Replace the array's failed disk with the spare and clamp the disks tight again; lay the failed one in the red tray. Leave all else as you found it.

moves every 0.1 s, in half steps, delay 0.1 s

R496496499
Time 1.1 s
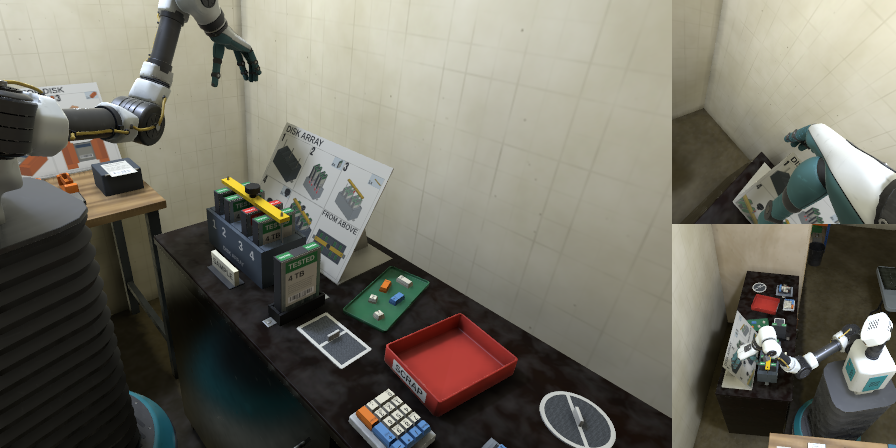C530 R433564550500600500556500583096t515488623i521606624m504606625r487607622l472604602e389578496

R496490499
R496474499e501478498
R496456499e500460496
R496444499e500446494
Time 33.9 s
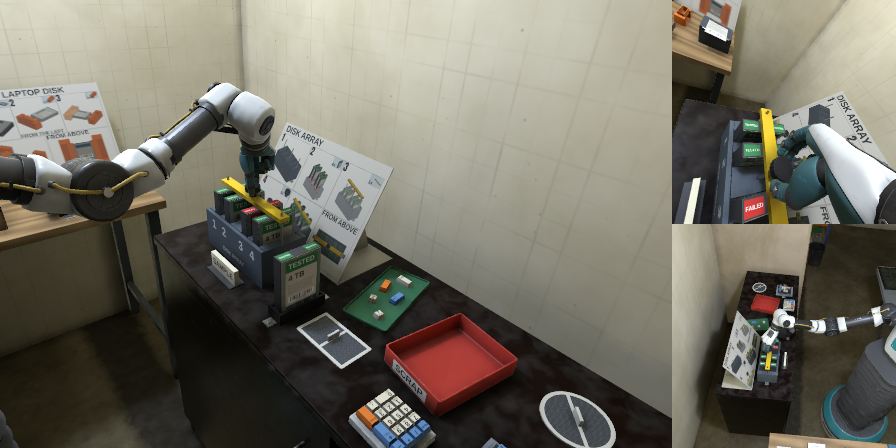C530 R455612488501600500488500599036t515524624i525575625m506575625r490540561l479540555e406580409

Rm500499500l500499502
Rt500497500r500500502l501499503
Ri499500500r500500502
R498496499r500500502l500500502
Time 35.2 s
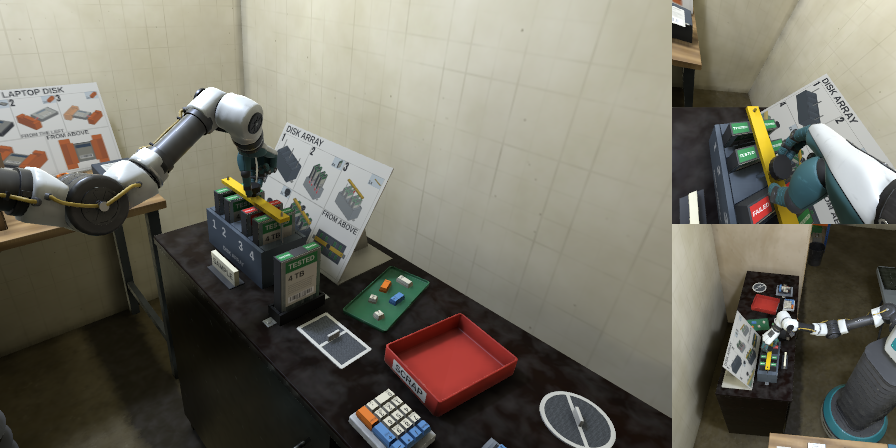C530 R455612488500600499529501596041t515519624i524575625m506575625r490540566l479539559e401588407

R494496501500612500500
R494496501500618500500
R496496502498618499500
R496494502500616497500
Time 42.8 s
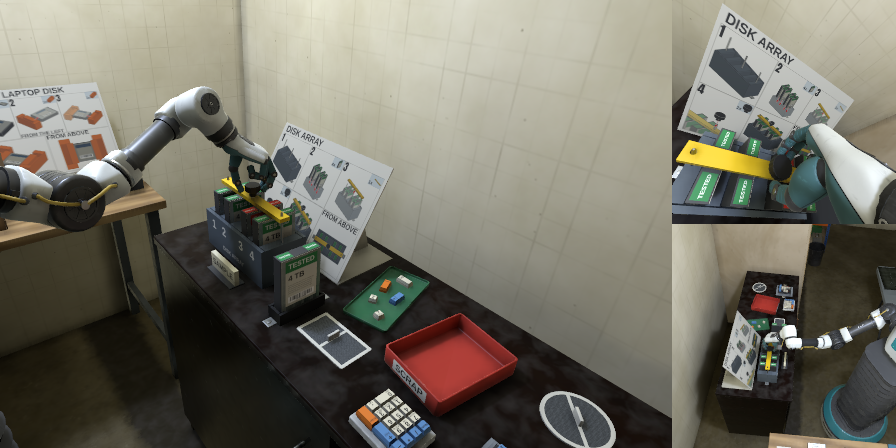C530 R455612489499600500598501521038t515522624i524574625m506574625r490540564l478539557e387586419

R497494498500562497500t500504500
R497494498498512499500i500495500m500495500
R497496498498458499500t500505499i499498500m499498499r500500499
R496496495498422499500t501515496i499494498m499493497r500500497l501500498
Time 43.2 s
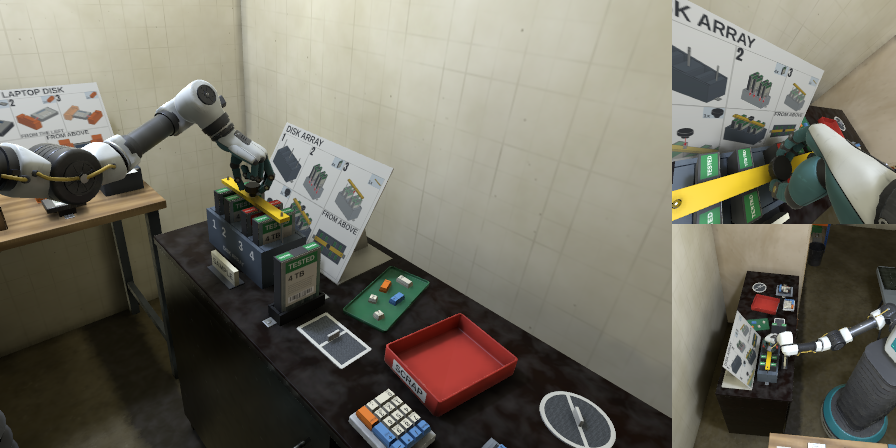C530 R455612489500600500600500508031t515525624i524571626m506571626r490540566l478539559e386583422

R496496495500400500500t502524493i498489497m499489496
R498494496500388500500t501524493i498488497m500489496r500500497l501501497
R498494496500380500500t501524492i498486497m500488496r500500497
R497494498500378500500t500523492r500500497l500500498
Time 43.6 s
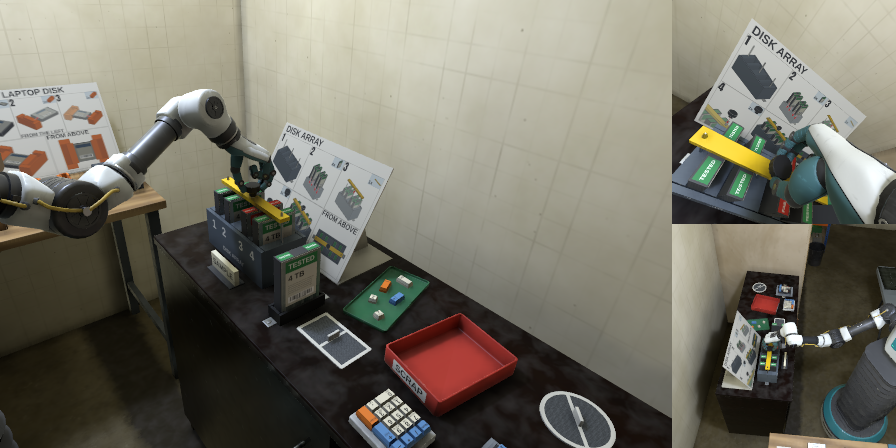C530 R455612488500600499568501573029t516528624i523571625m506571625r490540562l479540556e394592411

R498494499502384501500t500521493i499487497r500500497l500500498
R498494499502390501500t500518494i499488497m500490496
R497494498502412501500t500509498i499495499m500495499r500500499
R496494499502440501500t501500500i500501500m500501500r500500502l500500501
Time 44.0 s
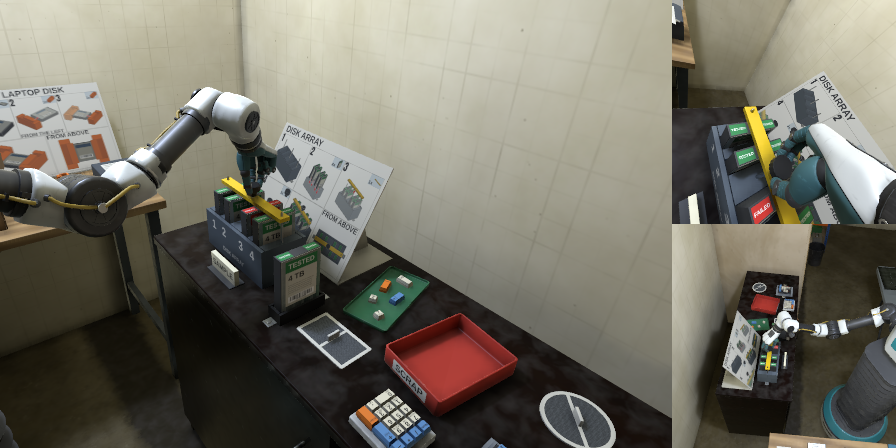C530 R455612488501600499502501600029t515527624i524571625m506571625r490540560l479540554e404583408

R494494498502468501500t501498500i500503500m500503500r500500502
Rt501497500i500505500m500505500
Rt500497500
Ri500501500m500501500
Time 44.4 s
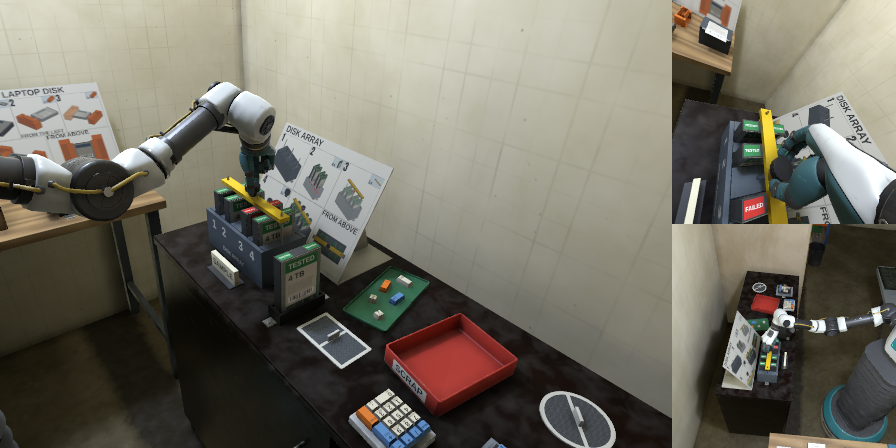C530 R455612488500600500487500599037t516523624i523575625m506575625r491540562l479540555e406580409

Rt500496500r500500502l500500502
R500496497500508500500t499497500l501499502
R498496499500542500500t499497500r500500503l501499503
R497496498500578500500m501500500l500500502
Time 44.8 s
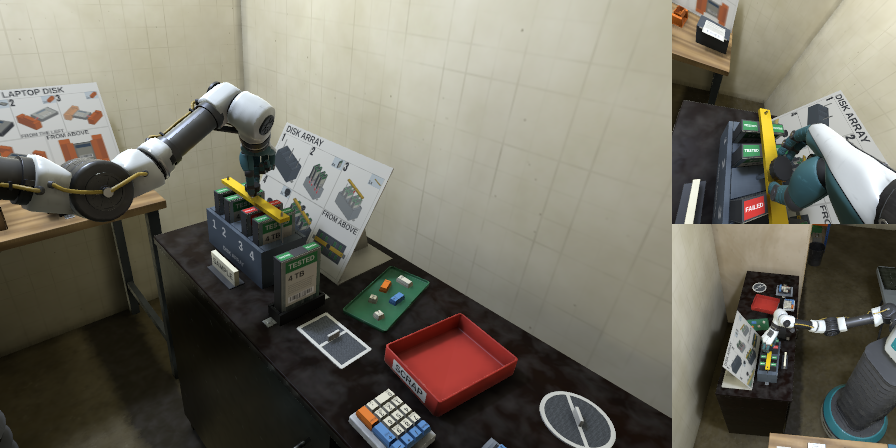C530 R455612488500600500498500600040t515520624i524575625m506575625r491540564l479539557e405582408

R494496498500602500500l500500502
R493496500500610500500r499501501
R494496501500614500500
R496496502498618499500
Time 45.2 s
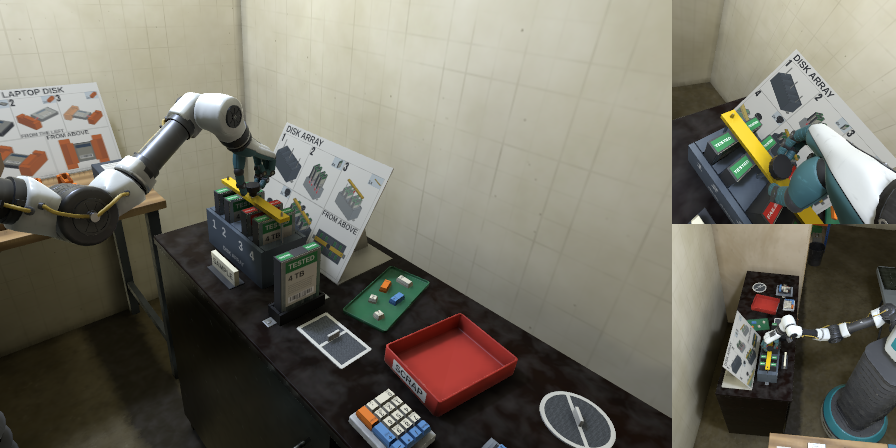C530 R455612488499600500566500575041t515519624i524575625m507575625r490540566l479539559e395592410

R497496500498618499500
R496496502498614499500
R497496500498596499500t500505500i500495500m500495500
R496494499497568498500
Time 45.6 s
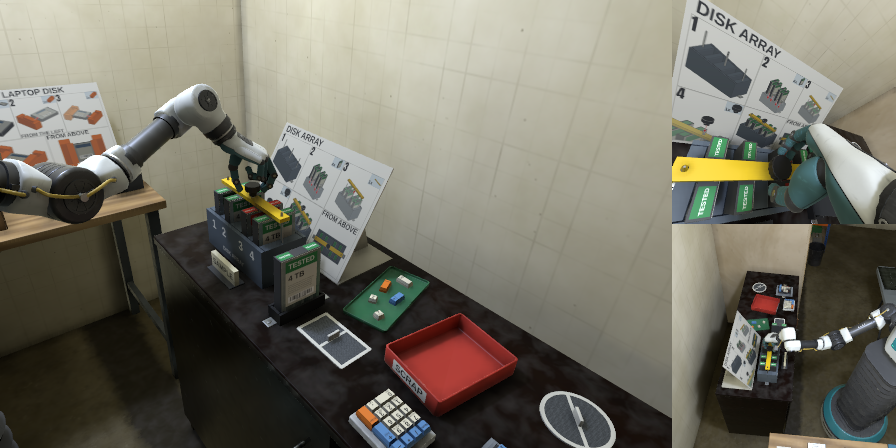C530 R455612489499600501600501509039t515520624i524574625m507574625r490540566l479539559e386583422

R497494498498522499500i500495500m500495500
R497494498500468500500i500499500m500499500
R496496495500428500500t501512497i499493498m499493497r500500499l500500499
R496496495500404500500t502527491i498486496m499487495r500500497l500500497
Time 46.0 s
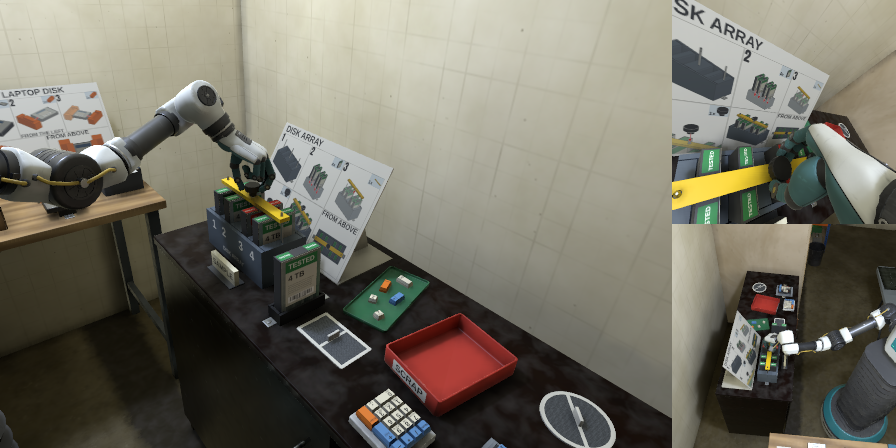C530 R455612489499600500598501520031t515525624i524571625m506570625r490540566l479539559e387586420

R497496498500390500500t503533487i498481495m499484494l501500497
R497494498500382500500t502530488r500500497
R496494499502378501500i498480494m500484494r500500497l501501497
R496494499502382501500t502527490i498481495m500485495
